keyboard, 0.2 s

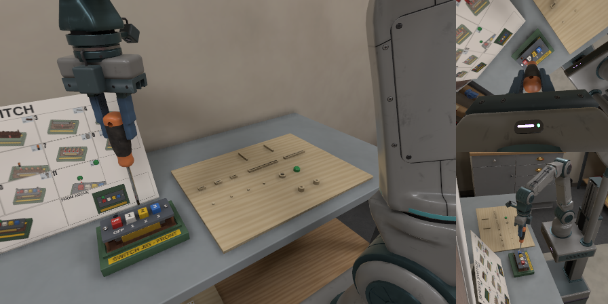R -194 167 381, -3 100 1, 99 3 -14, 31. Camera 1270, -2 49 87, 100 4 0

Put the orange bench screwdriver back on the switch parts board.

> d41 f1 w25 i2 q3 j1 x9
